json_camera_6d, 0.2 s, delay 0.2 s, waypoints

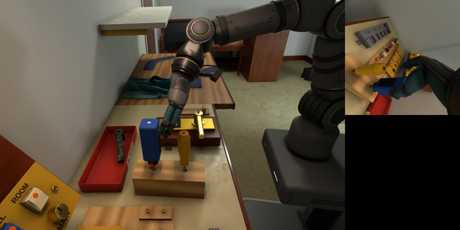R -13 21 464, -38 78 49, -16 47 -87, 63, tips 13 1 105, 20 77 105, 6 77 105. Base. Camera 487, -3 -84 -53
{"arm": {"position": [-0.013, 0.021, 0.464], "rotation": [0.912, 0.408, 0.051, -0.160, 0.467, -0.870], "gripper": 0.063, "thumb": [0.013, 0.001, 0.105], "index": [0.020, 0.077, 0.105], "middle": [0.006, 0.077, 0.105]}, "base": [0.000, 0.000, 0.000]}

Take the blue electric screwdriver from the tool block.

{"arm": {"position": [-0.053, 0.042, 0.480], "rotation": [0.915, 0.378, 0.142, -0.089, 0.534, -0.841], "gripper": 0.054, "thumb": [0.013, 0.005, 0.105], "index": [0.020, 0.072, 0.105], "middle": [0.006, 0.071, 0.105]}, "base": [0.000, 0.000, 0.000]}
